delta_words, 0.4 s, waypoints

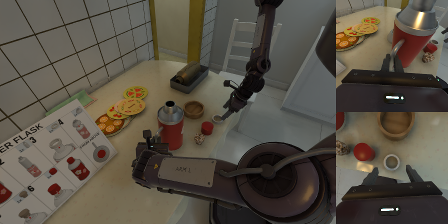R 265 618 627, -37 92 14, 34 0 94, 80. L -70 561 420, 5 47 88, 100 0 -6, 11. Base. Camera 689, -3 70 72, 100 4 0

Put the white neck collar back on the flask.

R left 11 down 27 away 3 L right 0 tipaway 0 close 11 B500500500
